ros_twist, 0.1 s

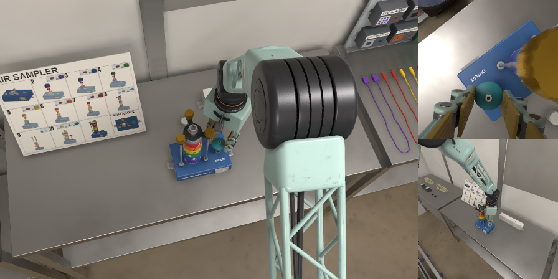R 814 -83 976, -5 5 -100, 71 71 0, 44. Base. Camera 318 148 2151, 39 -15 -91, -25 -97 5

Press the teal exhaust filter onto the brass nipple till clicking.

twist: {linear: {x: -0.001, y: 0.000, z: -0.022}, angular: {x: 0.00, y: 0.00, z: 0.00}}
gripper: {position: 0.029}
cmd_vel: {linear: {x: 0.000, y: 0.000}, angular: {z: 0.00}}
